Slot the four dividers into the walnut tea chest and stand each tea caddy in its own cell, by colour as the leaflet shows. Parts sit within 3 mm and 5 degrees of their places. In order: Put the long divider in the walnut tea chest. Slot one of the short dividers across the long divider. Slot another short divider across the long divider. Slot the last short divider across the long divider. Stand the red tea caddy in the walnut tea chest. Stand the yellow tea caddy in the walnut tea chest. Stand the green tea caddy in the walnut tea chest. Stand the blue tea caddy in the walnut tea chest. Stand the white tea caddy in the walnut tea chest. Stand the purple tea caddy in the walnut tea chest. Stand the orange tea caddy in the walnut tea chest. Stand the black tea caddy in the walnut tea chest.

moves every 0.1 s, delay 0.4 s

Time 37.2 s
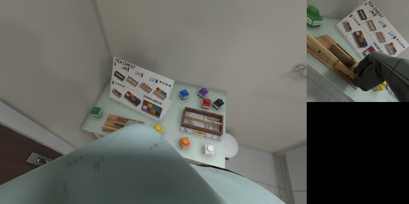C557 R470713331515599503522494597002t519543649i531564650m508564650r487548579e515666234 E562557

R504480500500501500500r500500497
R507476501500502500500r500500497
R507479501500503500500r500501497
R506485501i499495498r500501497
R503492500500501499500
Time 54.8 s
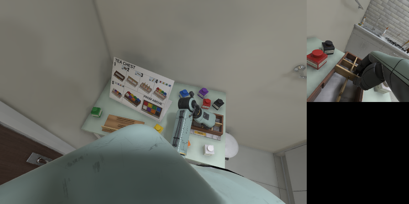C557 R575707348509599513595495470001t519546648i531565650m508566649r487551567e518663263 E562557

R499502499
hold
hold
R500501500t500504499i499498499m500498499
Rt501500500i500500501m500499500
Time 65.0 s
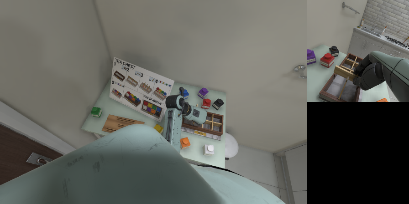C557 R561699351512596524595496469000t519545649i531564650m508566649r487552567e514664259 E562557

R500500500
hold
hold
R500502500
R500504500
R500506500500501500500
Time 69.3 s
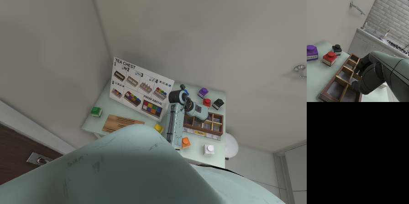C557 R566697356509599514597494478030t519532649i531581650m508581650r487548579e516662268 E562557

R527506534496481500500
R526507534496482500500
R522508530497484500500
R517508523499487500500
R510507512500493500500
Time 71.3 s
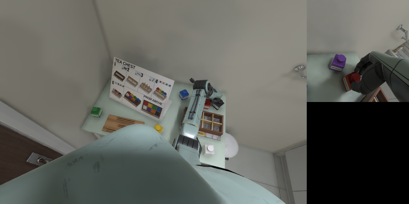C557 R590706388503600501593496538030t520533649i531583650m508582650r487548580e531650291 E562557

Rt501509498i499499500m500496499r500500497
Rr500500496
R500499500i499497499r500500496
R500494500t500507498i500496499m499496499r500500496
R499487499r500500497
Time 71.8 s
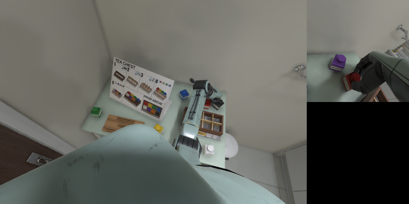C557 R590706388503600501593496538027t520534649i531581650m509580650r487548579e531650291 E562557

R497480498t500508498r500501497
R495477496r500501497
R494480496t500509498m500495498r500501497
R495486497t501510498i499496499r500501497
R497493499
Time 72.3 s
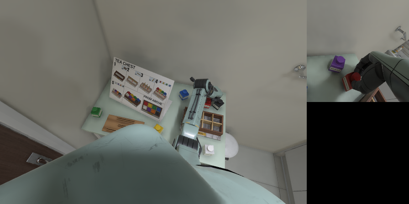C557 R589703387504600501593496538026t520535648i531580650m508580650r487548573e531650290 E562557

Rr500501498
Rr500502499
hold
R500498499
R496493497
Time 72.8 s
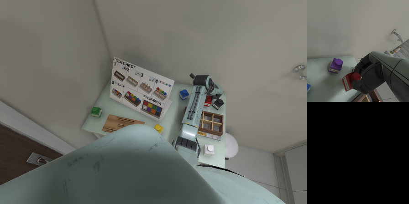C557 R587695386504600501593496538025t520535649i530581650m508579650r487550568e530651289 E562557

R490488494
R481487489
R474489483
R468493479499499501500
R464495477t499509498
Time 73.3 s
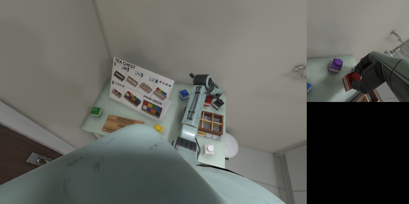C557 R586693385503600501593496538025t520535649i530581650m508579650r487552568e529651289 E562557

R462497475500499501500
R463499476
R469502480499499500500
R478504486
R488505492
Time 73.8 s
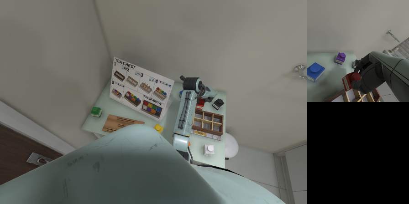C557 R570688375503600502592496539025t520535649i530580650m508579650r487552568e522657280 E562557

R497504498
R500502500
hold
hold
R500506500
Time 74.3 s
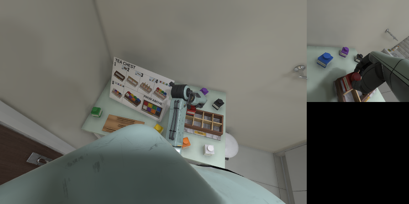C557 R557690367503600502592496540025t519535649i530580650m508579650r487552568e516662269 E562557

R500514500500501501500
R500519500
R500521500500501500500
R500520500
R499518500
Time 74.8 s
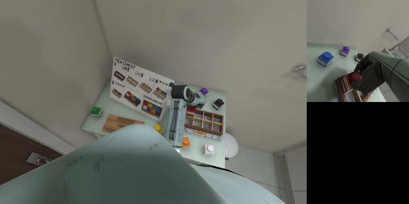C557 R557693367502600501592497539025t519535649i530580650m508579650r487552568e516662269 E562557

R499511499
R500504499
hold
R500500500
hold
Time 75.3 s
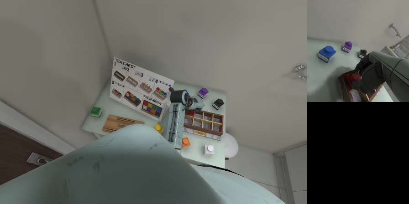C557 R557703367502600501592498538025t519535649i530580650m508579650r487552568e516662267 E562557

hold
R500501500t500505499i500498500m500498500
Rt500501500i500499500m500499500
Rt500499500i500501500m500501500
hold
Rt500499500i500502500m500501500
Rm500502500
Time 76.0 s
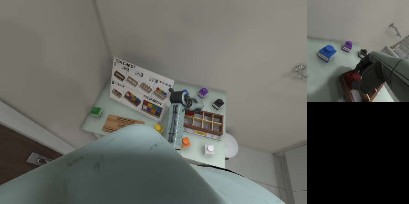C557 R557703367502600501592497538026t519534649i531580650m508580650r487552568e516662267 E562557

Rt500495500i500505500m500506500r500500501
Rt500492500i500504500m500505500r500498505
Rt501492500i500502500m500502500r500497508
R500499500t501494499i500499500r500497508
R500490500t500499500r500499506
R497481498t500502500
R486480492500499500500r500500502
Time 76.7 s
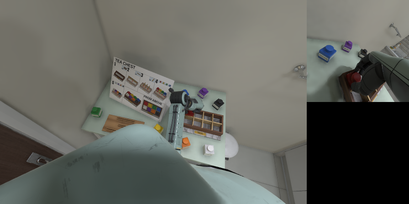C557 R557703367502600501592498538041t519526649i531586650m508586650r487550573e516662267 E562557

R472485485500497500500t500502500
R464491480500497500500
R460496479500497500500
R458500478500496500500
R457502477499496500500
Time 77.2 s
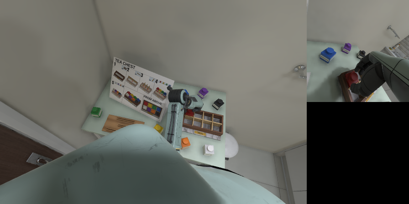C557 R553696364502600502592497540040t520526649i531585650m508585650r487549579e515663266 E562557

R456504476499496500500
R455504476499496501500
R455505476499496501500
R456506477499496501500
R463507480500496501500
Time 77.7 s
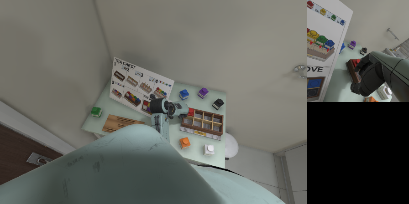C557 R531695352504600502589496546039t520527649i531585650m508585650r487548579e510665253 E562557

R473508485
R486507492499499501500
R495505498
hold
hold
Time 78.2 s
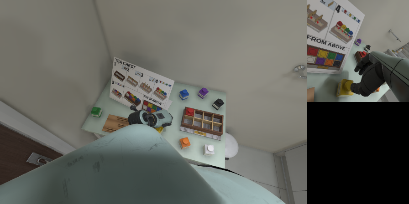C557 R509698340504600503585495552039t520527649i531585650m508585650r487548579e510666242 E562557

hold
R500506500
R500513500
R500516500
R499514500500501500500t500502500i500499500m500498500
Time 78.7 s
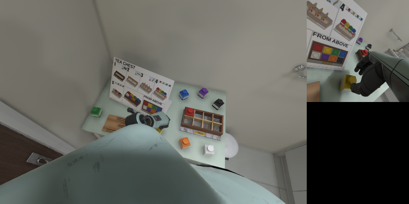C557 R506699339503600502585497552039t520527649i531585650m508585650r487548579e510666241 E562557

R499509500t500505500i500495500m500495500
hold
Rt500505500i500495500m500495500
R500500500t500504500i500495500m500495500
Rt500501500i500495500m500498500
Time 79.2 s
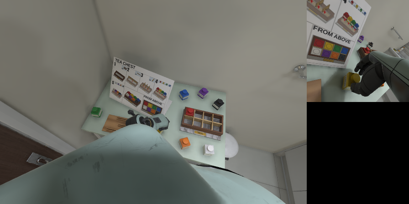C557 R506706339503600501586497552037t520528649i531584650m508584650r487548579e511666240 E562557

Rt500501500i500499500
Rt500506498i500499499m500498498r500500499
Rt500510497i499498498m500496498r500500496
R501499500i499497499
R504490501500499500500i499496499r500500496
R509480503m500495499r500500497
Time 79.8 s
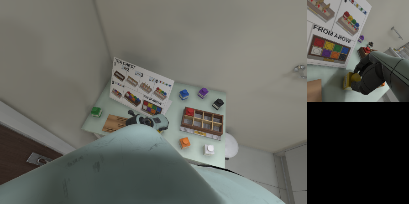C557 R506706339503600502586497552027t520532649i531578650m508579650r487548579e511666240 E562557

R518476507500497500500r500500497
R526477509500496500500t501509498r500501497
R526481509500496500500m500495498r500501497
R521487507500496499500r500501497
R512494504r500501497
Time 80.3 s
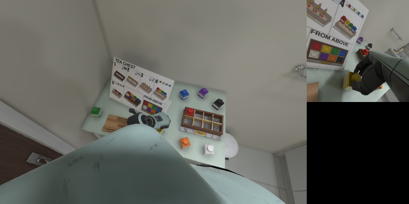C557 R509701340503600502585497553025t520534648i530578650m508579650r487549573e511666240 E562557

R504498501
Rr500501498
hold
R501499500
R509497503500499500500
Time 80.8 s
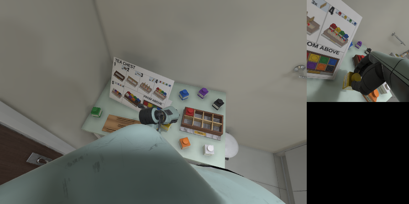C557 R519694344503600502581497558025t520534648i530578650m508579650r487550568e510666242 E562557

R520493507500497500500
R532489512500495500500
R542485515501493500500
R547484517501492500500
R548484517500493500500
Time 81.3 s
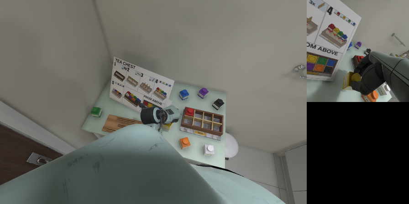C557 R522693345503600501581497559025t520534648i530578650m508579650r487551567e511666242 E562557

R548483517500493500500
R548484517501492499500
R549487517501492499500
R547491517500493499500
R539499514500494499500
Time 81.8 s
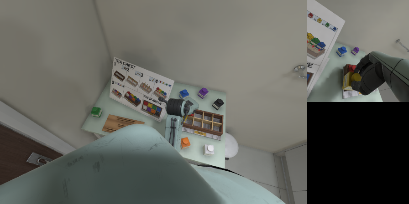C557 R545685353502600501572498569025t520534648i530578650m508578650r487551567e513666250 E562557

R528507510501495499500
R515508505
R504505501
hold
R498501500
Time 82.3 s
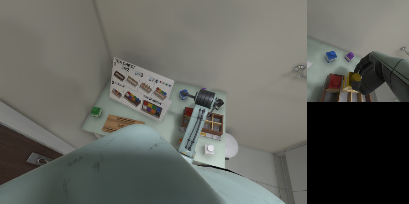C557 R569681362502600502562498579025t520534648i530578650m508579650r487551567e521663263 E562557

hold
hold
R500508500
R500516500t499509498r500501500
R499520500
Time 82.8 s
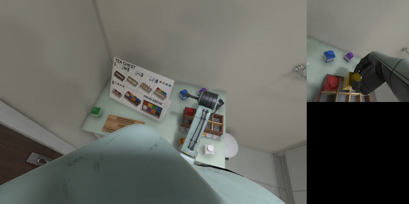C557 R572683363502600503561497579025t520534648i530578650m508578650r487551567e523663264 E562557

R499521500500500500500
R500522500
R500523500
R500522500
R500519500
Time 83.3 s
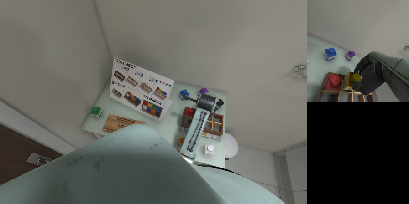C557 R571690363502600502561497579025t519534648i530578650m508579650r487552567e522663262 E562557

R500512499
R500505499
hold
R500500500
hold
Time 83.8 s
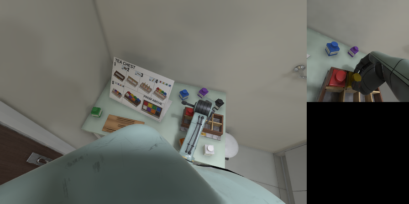C557 R571702363502600502561497579025t519534648i530578649m508579650r487552567e520664259 E562557

hold
R500500500t501507499m500496499
R500501500t500502500i500499500m500499500
Rt500499500i500501500m500501500
hold
Ri500501500m500501500
Rt500499500i500501500m500501500
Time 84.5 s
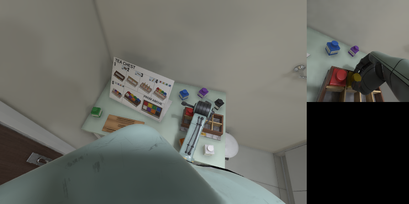C557 R572703363502600502561497579026t519533648i530578649m508579650r487552567e520664259 E562557

Rt500497500i500503500m500503500
Rt500495500i500504500m500504500
Rt500497500i500504500m500504500r500499503
R500498500r500498506
R500489500i500502500r500499506
R500477500t500499500r500499507
R498466500r500499506
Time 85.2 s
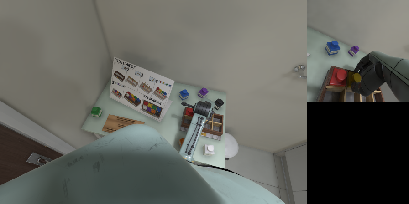C557 R572703363502600502561497579036t519528648i531583650m508584650r487552567e520664259 E562557

R497459500r500498505
R494457501499499500500
R490457501499498501500
R484458501499497501500
R477461501499497500500
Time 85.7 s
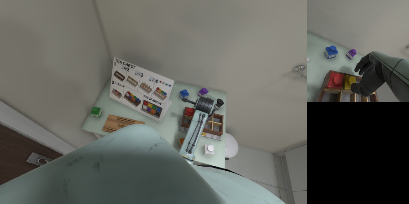C557 R571691363502600503561496579039t519527648i531585650m508585650r487549578e521664260 E562557

R468468502500496500500
R459476503500494501500
R452488502499493501500
R449498502499492500500
R447506503499492500500
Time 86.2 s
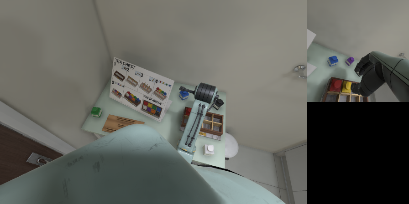C557 R560668364502600503557496582039t519527648i531585650m508585650r487548579e522661268 E562557

R446510503500492501500
R446512502500492501500
R446513502500492501500
R446513503500492501500
R446513503500492501500
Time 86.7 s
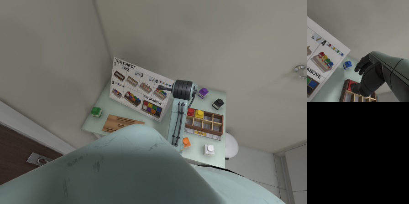C557 R532667365502600503544497590039t519527648i531585650m508585650r487548579e514663266 E562557

R447512502500492501500
R447512502500492501500
R447512503500492501500
R446513503500492501500
R446512503501492501500
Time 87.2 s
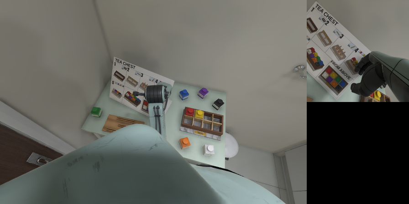C557 R506673366502600503532497595039t519527648i531585650m508585650r487548579e509663263 E562557

R447512502501492501500
R447512502500492501500
R446512503500492501500
R446512503500492502500
R447512503500492501500
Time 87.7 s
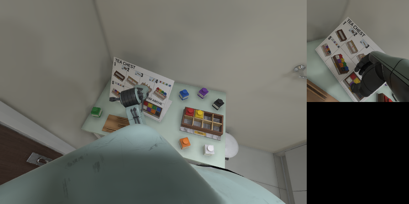C557 R476680367502600503518497598039t519527648i531585650m508585650r487548579e502663263 E562557

R447512503501492501500
R446512503501492501500
R447512502500492501500
R447512503500492501500
R447513503500492501500
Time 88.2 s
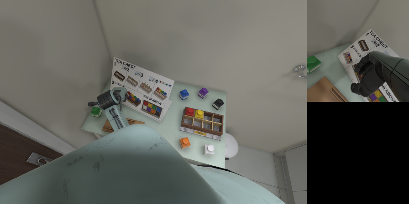C557 R446687368501600503503497600039t519527648i531585650m508585650r487548579e494661267 E562557

R448513503501492501500
R456513503501493502500
R466512502500495502500
R482508501500497501500
R495505501
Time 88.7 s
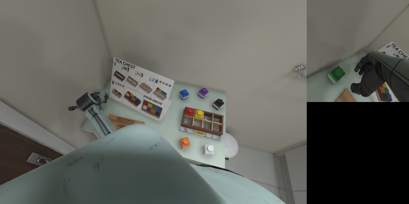C557 R414695369501600503486497599039t519527648i531585650m508585650r487548579e479654275 E562557

hold
R501500501
hold
R500500500
R500501500
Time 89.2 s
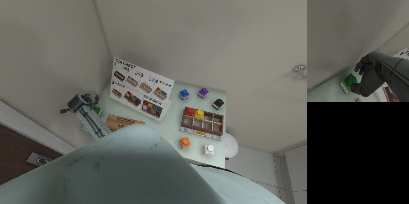C557 R404699370500600503481497598039t519527648i531585650m508585650r487548579e474651277 E562557

R501506501
R502512501
R501515501
R500515500t500501500i500499500m500498500
R500509500t500504500i500496500m500495500
R501504500m500495500
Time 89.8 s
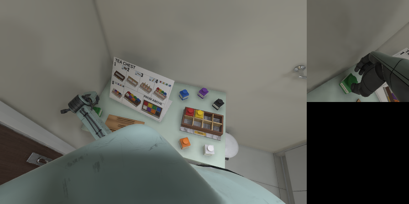C557 R404700370500600503481497598039t519527648i531585650m508585650r487548579e474651277 E562557

Rt500504500i500496500m500495500
R500500500t500504500i500496500m500495500
Ri500496500m500495500
Rt500499500i500501500m500495500
Rt501503499i500499500m500499499
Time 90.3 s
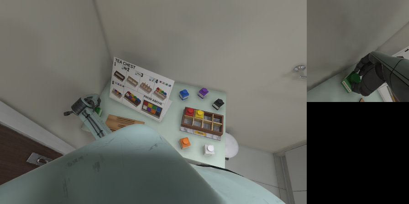C557 R405707370500600503481497598031t519530648i531581650m508580650r487548579e475651277 E562557

Rt501508498i500498499m500498498r500501497
R501499499t500507499m500499499r500500496
R502492499t500504499
R505485500t500504499r500500497
R514481499500501500500t500506499i499497500m500497499r500500497
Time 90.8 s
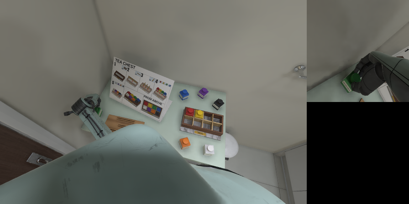C557 R405706371499600503481497598028t519531649i531580650m508576650r487548579e474651277 E562557

R522480498r500500497
R526481498t500507498m500496498r500501497
R528484499t500508498i500496499r500501497
R524490498500501500500r500501497
R517493499t500509499i500495499m500495499r500501497
